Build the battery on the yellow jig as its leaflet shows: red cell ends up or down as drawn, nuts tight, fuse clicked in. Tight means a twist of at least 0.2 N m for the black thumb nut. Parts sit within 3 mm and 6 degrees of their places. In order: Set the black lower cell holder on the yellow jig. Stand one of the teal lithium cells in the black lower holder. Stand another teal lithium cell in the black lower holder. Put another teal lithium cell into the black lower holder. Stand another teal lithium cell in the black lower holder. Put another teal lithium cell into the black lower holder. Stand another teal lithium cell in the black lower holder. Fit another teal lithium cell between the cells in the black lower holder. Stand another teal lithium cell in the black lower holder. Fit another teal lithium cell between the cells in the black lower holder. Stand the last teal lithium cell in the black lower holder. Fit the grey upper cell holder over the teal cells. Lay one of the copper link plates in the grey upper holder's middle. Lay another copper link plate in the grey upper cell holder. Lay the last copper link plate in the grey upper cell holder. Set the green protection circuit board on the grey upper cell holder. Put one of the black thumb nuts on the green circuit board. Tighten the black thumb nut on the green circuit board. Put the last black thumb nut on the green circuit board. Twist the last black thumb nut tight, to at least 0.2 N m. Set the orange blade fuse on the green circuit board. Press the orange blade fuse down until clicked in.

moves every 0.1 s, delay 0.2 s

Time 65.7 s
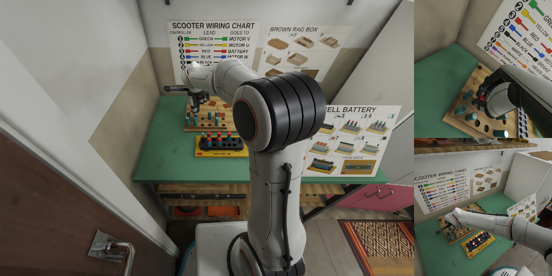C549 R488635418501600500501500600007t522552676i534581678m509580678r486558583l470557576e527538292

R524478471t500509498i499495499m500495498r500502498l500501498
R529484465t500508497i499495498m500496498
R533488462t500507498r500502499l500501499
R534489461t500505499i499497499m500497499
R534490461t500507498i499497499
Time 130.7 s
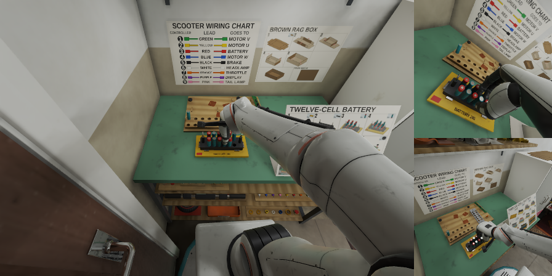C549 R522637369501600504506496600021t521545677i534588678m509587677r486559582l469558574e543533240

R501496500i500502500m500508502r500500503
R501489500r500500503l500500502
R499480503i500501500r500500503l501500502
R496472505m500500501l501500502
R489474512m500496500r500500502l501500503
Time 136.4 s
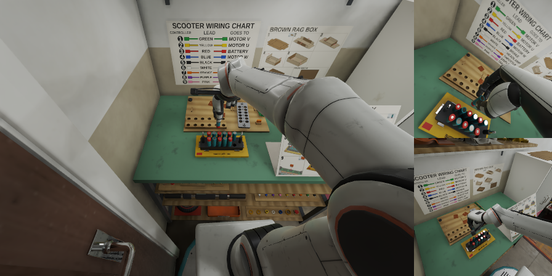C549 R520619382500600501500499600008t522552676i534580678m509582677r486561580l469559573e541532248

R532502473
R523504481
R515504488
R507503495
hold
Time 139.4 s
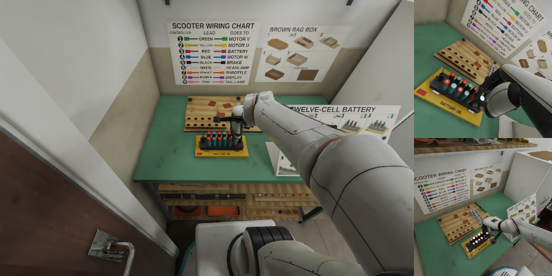C549 R535633369502600503505497600008t522552676i534581678m509582677r486561580l469559573e539534237

R500508500
R501506499
hold
hold
R500499500
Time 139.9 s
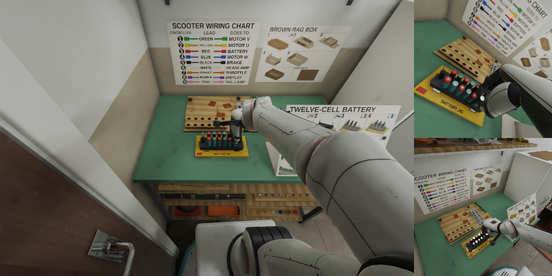C549 R535637369502600502505497600008t522552676i534581678m509582677r486561580l469559573e539534238

hold
Rt500507498i499497499m500496498
Rt500503499i500499499m500498499
Rt500499500i500501500m500501500
Rt500499500i500501500m500501500
Rt500498500i500502500m500502500
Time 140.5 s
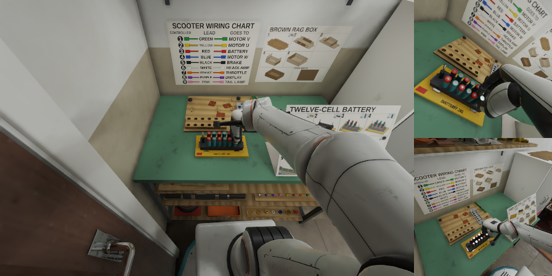C549 R535637369502600503505497600010t522551676i534582678m509583678r486561580l469559573e539534238

Rt500498500i500502500m500502500
Rt500494500i500506500m500506500r500499502l500499502
Rt500493500i500507500m500507500r500498506l500499504
Rr500498505l500498504
Rr500498509l501498507
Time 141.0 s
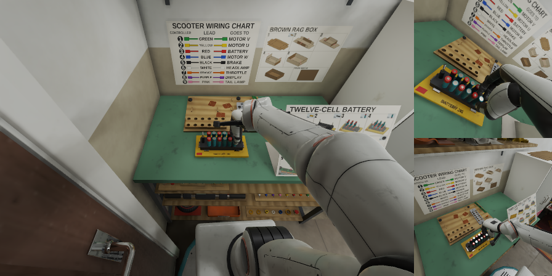C549 R535637369502600503505497600022t522545676i534588678m509588677r486559582l469558575e539534238

R500499500m500503501l501498506
R500494500i499502501r500499506l500501504
R500487500t500499501r500500503l501500502
R500477500i500501500r500500502l501500502
R500471500m500499500
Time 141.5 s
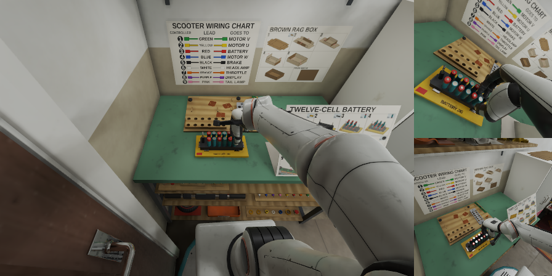C549 R535634369502600503505497600028t521542676i533592678m509592678r486557593l469557582e539534237

R501474500l500499502
R501482500
R500491500
R500497500
hold
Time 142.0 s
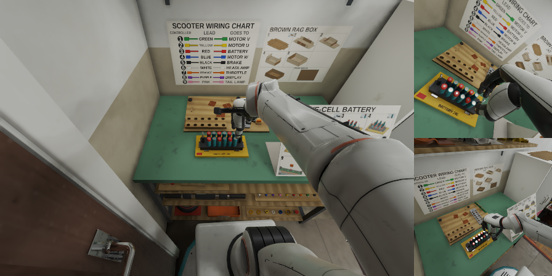C549 R535623369502600503505497600028t521542677i534592678m509591678r486557594l469555585e539535233

hold
Rt500498500i500502501m500499499
Rt500487502i499517504m499489492
Rt499467503i496534504m499474467
Rt500455500i493545499m500473445
Rt501464497i490537494m502486444
Rt501475495i492521494m501496469
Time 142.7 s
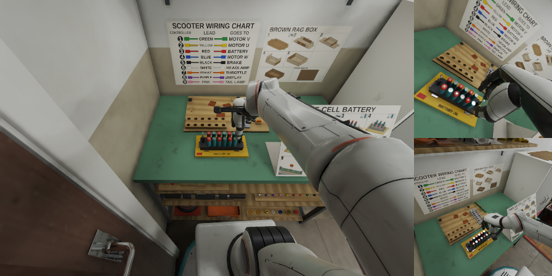C549 R535623369502600503505497600055t521518680i531619683m507569653r486557594l469555585e539535233

Ri495508497m500499489
Rm500501495
hold
hold
hold
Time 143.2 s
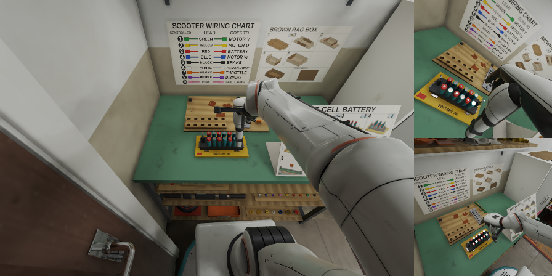C549 R535623369502600503505497600099t522485675i521649676m509561607r486557594l469555585e539535233

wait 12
R502501504500502501500t500503501i500490502
R504503509500504501500t500508501i500485502
R506506516500507500500t500511501i500484501
R508507522500510500500t500512500i500488500
R509508526501512500500t500512500i500489500
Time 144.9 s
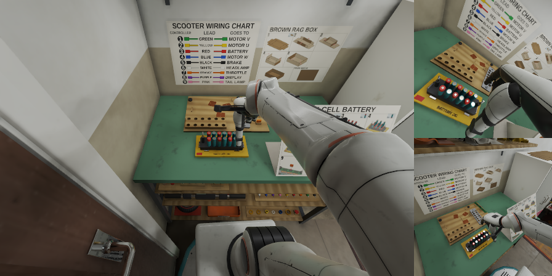C549 R536624372501600502509498600087t522491677i521635678m509562606r486557594l469555585e539534238

R510509528501513500500t500512500i500488500
R510509528501514500500t500513500i500488500
R509509527501513499500t500512500i500488494
R509509527502513499500t500511500i500488486
R510509527502513500500t500510497i502488480
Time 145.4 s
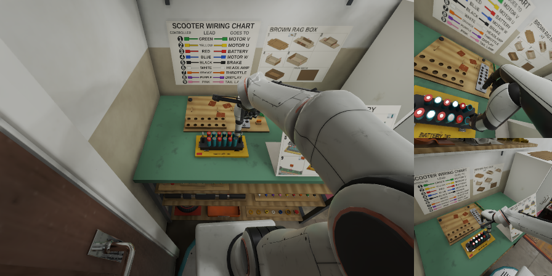C549 R541629386500600502532498595057t522511677i522615678m509562606r486557594l469555585e539531256

R510509527501513500500t500510490i502490485
R510509527501513500500t501510482i502490493
R510509527502513499500i501491499
R510509527502513499500t501505488i501495500
R509509527501513500500t501509495i500497500
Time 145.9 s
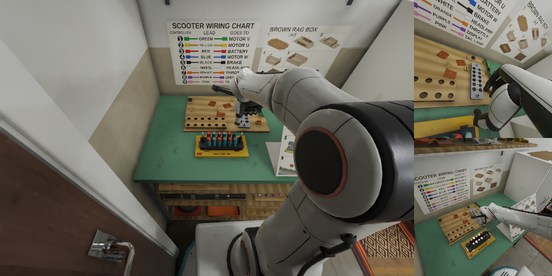C549 R546634401500600503554498584029t523529662i524595656m509562606r486557594l469555585e538532274

R509509527501513500500t501511498i500498500
R509509527501513500500t501509500
R509509527501513499500t500498499i500497499l501500500
R510509527502513499500t500502498i501492497m500500497r500500497l501501497
R509509526502513500500t500502500i500499500m500500499r500500501l501500500
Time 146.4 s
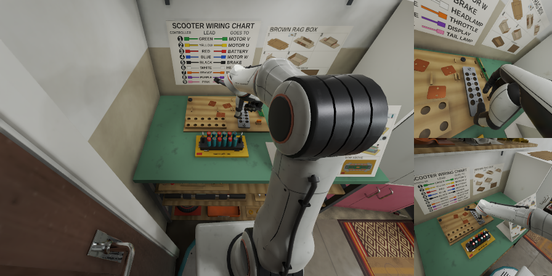C549 R551640416500600503573498569014t524541655i525591657m509562606r486557594l469555585e537538293

R508510522501511500500t501505499i501497499m500500499r500500499l500500499
R506511517501508500500t500502500i499504501m500500502r500500502l500500501
R504509509501505500500
R502506503t500500501
hold
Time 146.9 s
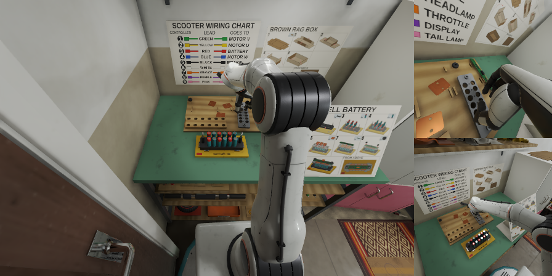C549 R555646428500600504585498553011t524543654i525589656m509562605r486557593l470556584e536545307

R500501500
hold
hold
hold
hold
